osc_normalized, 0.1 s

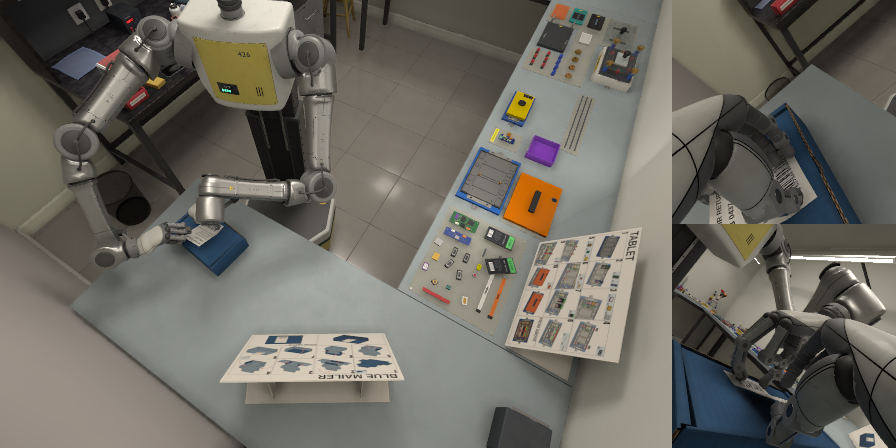R 544 -138 100, -37 60 -71, -37 61 71, 8, tips 17 33 123, 18 68 124, 7 47 80, -11 43 71. L 478 -79 86, 1 1 -100, 49 87 1, 33, tips 15 -27 134, 26 -76 135, 6 -76 134, -11 -44 70. Base. Camera 972 430 1092, -48 -7 -87, -15 99 0

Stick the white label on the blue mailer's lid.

[0.002, -0.007, 0.001, 0.000, 0.000, 0.000, 0.85, 0.000, 0.000, 0.000, 0.000, 0.000, 0.000, 0.000, 0.000, 0.000, 0.000, 0.000, 0.000, 0.000, 0.000, 0.000, 0.000, 0.000, 0.000, 0.31, 0.000, 0.000, 0.000, 0.000, 0.000, 0.000, 0.000, 0.000, 0.000, 0.000, 0.000, 0.000, 0.000, 0.000, 0.000]
